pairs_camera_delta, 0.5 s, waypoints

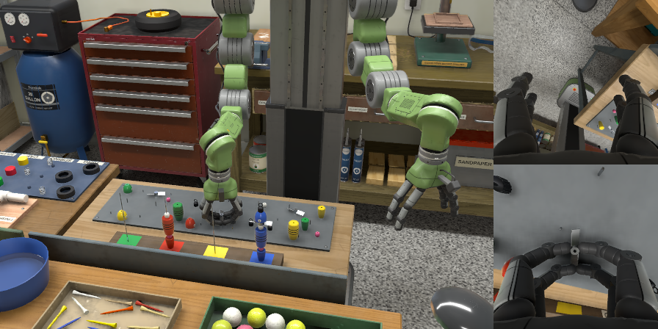R -69 164 1472, 3 87 50, 99 -8 8, 7, tips 19 -12 131, 18 11 130, -18 7 130, -18 -7 130. L 410 116 1203, 3 87 50, -95 18 -26, 126, tips 18 74 147, 18 -74 147, -18 -74 147, -18 74 147. Base. Camera 871, -2 -87 -50

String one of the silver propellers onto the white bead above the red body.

R: position x=-4 y=-37 z=-28 rotation rx=-0.1 ry=-5.9 rz=-3.4 grip=-7 thumb thumb_x=+0 thumb_y=+5 thumb_z=-3 index index_x=+0 index_y=-7 index_z=-3 middle middle_x=+0 middle_y=-5 middle_z=-3 ring ring_x=+0 ring_y=+5 ring_z=-3 | L: position x=+0 y=+0 z=+0 | base forward=+0 left=+0 turn_left=+0.0
